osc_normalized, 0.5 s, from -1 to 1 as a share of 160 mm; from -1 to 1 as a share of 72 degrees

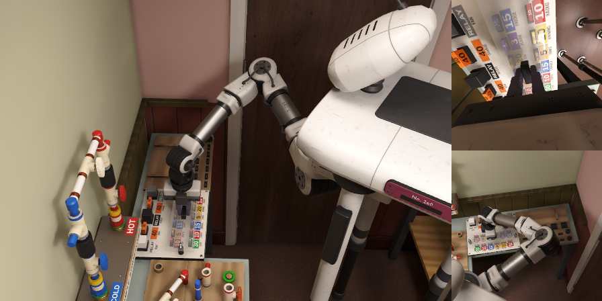R 609 130 57, 0 0 -100, -84 -54 0, 17. Base. Camera -33 845 1156, 42 -62 -66, -82 -57 1

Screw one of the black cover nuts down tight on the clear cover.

[0.004, -0.007, 0.077, 0.000, 0.000, 0.000, 0.56, 0.000, 0.000, 0.000]
